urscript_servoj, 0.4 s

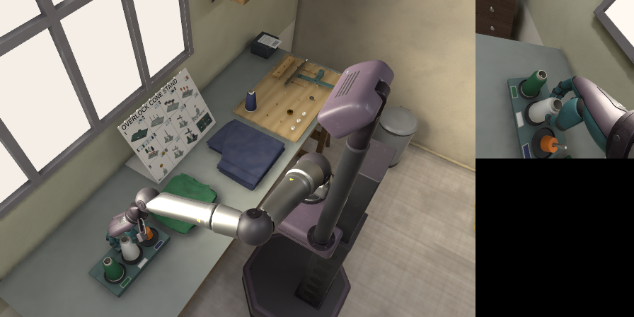R joints -85 73 -73 79 -83 -49 135, 495 491 143, -2 2 -100, 73 69 0, 35, tips 15 20 124, 24 70 126, 6 71 125, -10 42 56, -22 42 51. Torso joints 710. Base. Camera -130 773 1363, 33 -51 -79, -84 -54 1
servoj([-1.4825, 1.2736, -1.2753, 1.3837, -1.4484, -0.8504, 2.3514])
rq_move(162)
set_thumb([0.015, 0.020, 0.124])
set_index([0.024, 0.070, 0.126])
set_middle([0.006, 0.071, 0.125])
set_ring([-0.010, 0.042, 0.056])
set_little([-0.022, 0.042, 0.051])
set_torso([0.710])
set_base([0.000, 0.000, 0.0000])

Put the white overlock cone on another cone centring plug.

servoj([-1.4766, 1.2949, -1.2499, 1.3860, -1.4185, -0.8244, 2.3278])
rq_move(201)
set_thumb([0.016, 0.034, 0.122])
set_index([0.023, 0.063, 0.124])
set_middle([0.006, 0.065, 0.123])
set_little([-0.021, 0.041, 0.052])
